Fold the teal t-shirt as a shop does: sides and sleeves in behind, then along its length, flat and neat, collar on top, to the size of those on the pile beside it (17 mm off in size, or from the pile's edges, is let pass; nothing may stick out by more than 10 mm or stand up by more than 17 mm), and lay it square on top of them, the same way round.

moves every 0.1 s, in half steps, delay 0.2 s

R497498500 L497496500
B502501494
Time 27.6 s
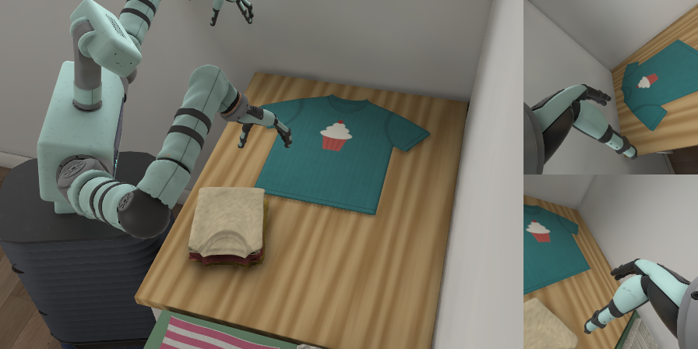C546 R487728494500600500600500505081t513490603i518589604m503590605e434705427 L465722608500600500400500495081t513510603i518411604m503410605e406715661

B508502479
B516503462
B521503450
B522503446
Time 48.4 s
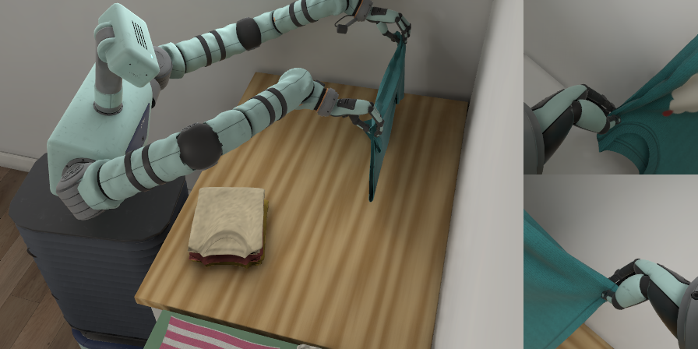C546 R550737510550585483581447474000t513536602i518548605m503546604e455705469 L578737598551585484419553526000t515464603i518450605m502453604e473744627

R519456492494500487500e500500523 L517456492496498488500
R519460492496500488500e501504520 L518460493497500487500
R518464493497500490500e502506519 L518462493498500488500
R513468494498500491500e504510515 L514468492498500491500
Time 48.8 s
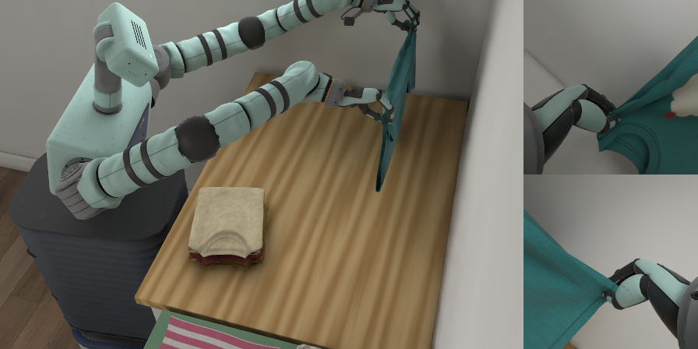C546 R555727508558579480575439476000t513536602i518548605m503546604e454703473 L583727597558579482424561524000t515464603i518450605m503452604e475740622

R508474494499500493500 L509474493498500494500
R506482495499500496500 L505480496498500494500
R505486496499500496500 L502484496
L499492498500498497500
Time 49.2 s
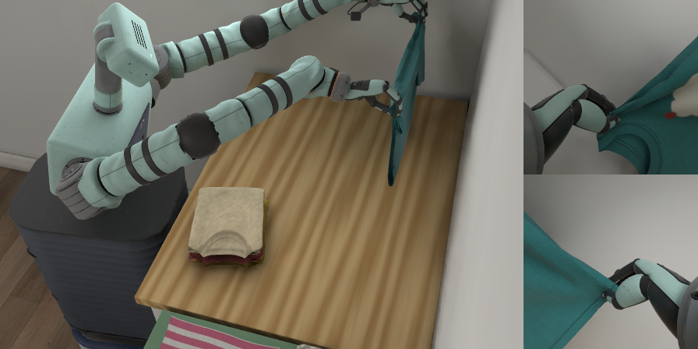C546 R559721507562576479572435477000t513537602i518548605m503546604e454703475 L587721596562576480428565523000t515463602i518450605m503452604e478736616

hold
hold
hold
hold
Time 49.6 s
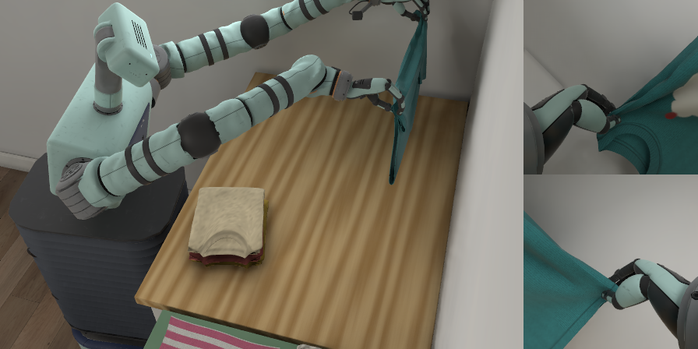C546 R560720507563575479571434477000t513537602i518548605m503546604e454703476 L588720596564575481429567523000t515463602i518450605m503452604e478735615

hold
L492496496
R495496497
hold
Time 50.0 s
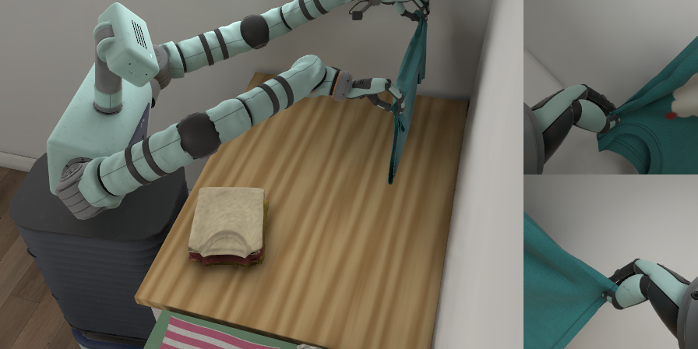C546 R560720507563575479571434477000t513537602i518548605m503546604e454703476 L588720596564575481429567523000t515463602i518450605m503452604e478735615

hold
hold
R496498498
hold
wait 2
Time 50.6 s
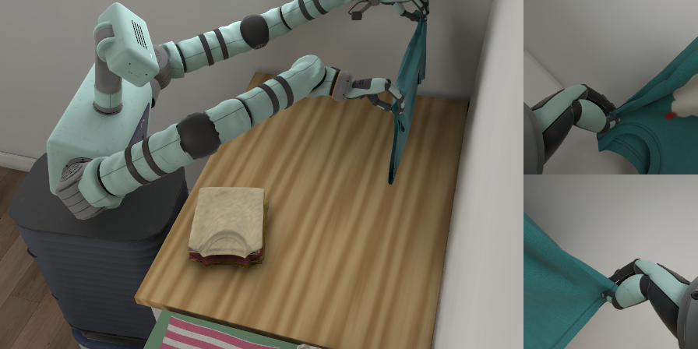C546 R560720507563575479571434477000t513537602i518548605m503546604e454703476 L588720596564575481429567523000t515463602i518450605m503452604e478735615

hold
R490500497 L490500500
R485506497 L486506501498500501500
R479512499501498502500 L481512502498502501500
R474518500e493486495 L477516506
R473524501501500502500 L472520507501500502500
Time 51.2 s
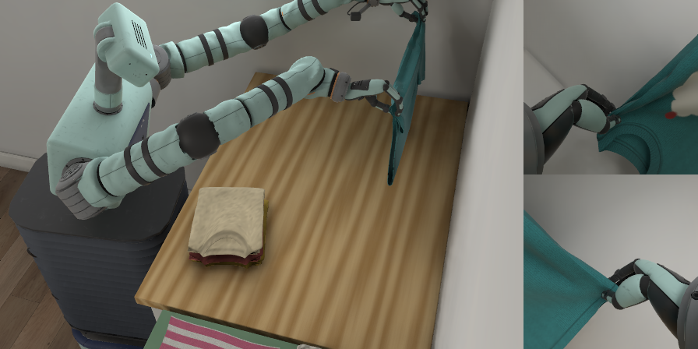C546 R558721507563575479571433477000t513537602i518548605m503546604e454703475 L587722596563575480429566522000t515463602i518450605m503452604e477737617

R468526505 L468524508500500503500
R468528505 L468528508500500503500
R468526505501500504500 L469528507m501511495
R467526506 L468526505501500502500
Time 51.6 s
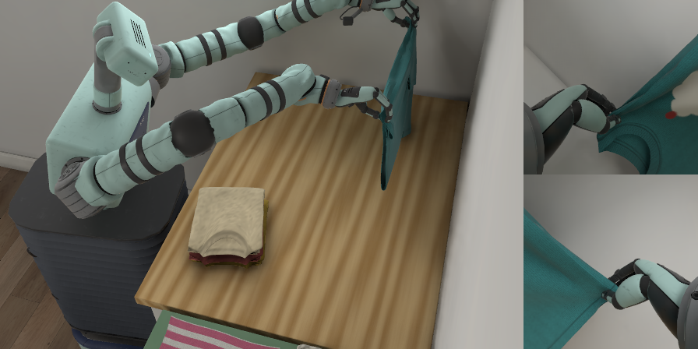C546 R553727508563575480572434477000t513537602i518548605m503546604e452699472 L582727598562576480428565523000t515463602i518450605m503452604e474742625

R468526508 L467524506
R468526508501502502500 L466524509500498503500
R468526508 L466526509
R468526508500500503500e498498507 L468526508501498502500
